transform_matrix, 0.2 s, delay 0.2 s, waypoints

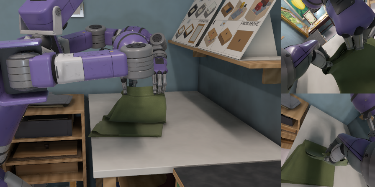R 417 161 163, -2 -5 -100, 40 91 -5, 3, tips 13 33 125, 20 50 126, 3 52 126, -13 47 121. L 539 139 162, -2 -8 -100, 17 98 -9, 0, tips 16 -35 125, 20 -51 126, 4 -49 125, -12 -47 122. Base. Camera 206 -1193 463, 19 96 -22, 98 -20 1
right matrix: -0.915 0.404 -0.021 0.417 0.404 0.913 -0.050 0.161 -0.001 -0.054 -0.999 0.163; gripper: 0.003; thumb: 0.013 0.033 0.125; index: 0.020 0.050 0.126; middle: 0.003 0.052 0.126; ring: -0.013 0.047 0.121
left matrix: -0.985 0.172 -0.017 0.539 0.173 0.981 -0.084 0.139 0.003 -0.086 -0.996 0.162; gripper: 0.000; thumb: 0.016 -0.035 0.125; index: 0.020 -0.051 0.126; middle: 0.004 -0.049 0.125; ring: -0.012 -0.047 0.122
base: 0.000 0.000 0.000

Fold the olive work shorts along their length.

right matrix: -0.914 0.405 -0.025 0.416 0.406 0.912 -0.054 0.152 0.001 -0.059 -0.998 0.157; gripper: 0.000; thumb: 0.016 0.054 0.118; index: 0.020 0.039 0.121; middle: 0.004 0.044 0.122; ring: -0.012 0.046 0.121
left matrix: -0.985 0.173 -0.017 0.537 0.173 0.981 -0.084 0.131 0.002 -0.086 -0.996 0.156; gripper: 0.001; thumb: 0.017 -0.054 0.118; index: 0.020 -0.038 0.121; middle: 0.004 -0.045 0.123; ring: -0.012 -0.047 0.121
